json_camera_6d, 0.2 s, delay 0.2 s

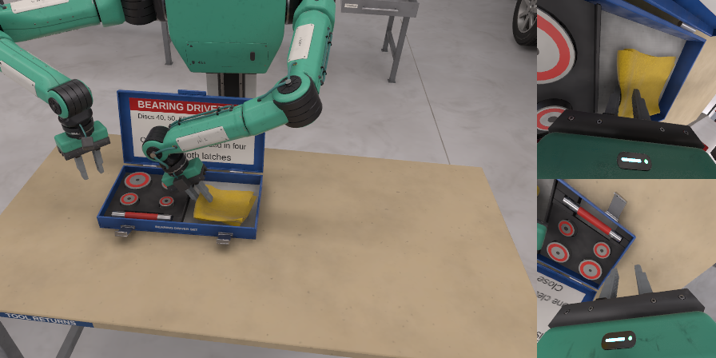R -448 -20 1115, -3 76 65, -75 41 -52, 30. L -180 56 1230, 47 70 54, 88 -32 -35, 22. Base. Camera 876, 3 -76 -65
{"right": {"position": [-0.448, -0.020, 1.115], "rotation": [0.661, 0.501, -0.558, -0.750, 0.410, -0.519], "gripper": 0.030}, "left": {"position": [-0.180, 0.056, 1.230], "rotation": [0.075, -0.637, 0.768, 0.879, -0.322, -0.352], "gripper": 0.022}, "base": [0.000, 0.000, 0.000]}

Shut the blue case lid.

{"right": {"position": [-0.446, 0.026, 1.060], "rotation": [0.676, 0.495, -0.546, -0.736, 0.421, -0.530], "gripper": 0.030}, "left": {"position": [-0.208, 0.020, 1.203], "rotation": [0.075, -0.636, 0.768, 0.879, -0.322, -0.352], "gripper": 0.022}, "base": [0.000, 0.000, 0.000]}
